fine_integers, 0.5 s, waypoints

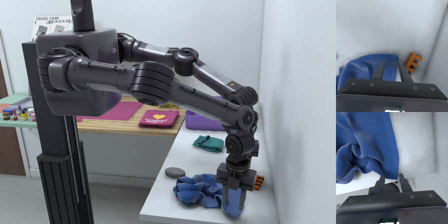R 565 -157 50, -7 1 -100, 97 -23 -7, 40. L 587 52 49, -6 0 -100, 100 -1 -6, 40. Base. Camera 560 -990 645, -21 92 -33, 98 21 -4
56494,-15656,4993,-24184,-19214,650,4024,58702,5242,4883,-21999,-21785,696,3988,0,0,0

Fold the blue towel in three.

56523,-15038,989,-25369,-17706,563,2623,58527,5095,851,-22019,-21786,655,2688,2,-1,0
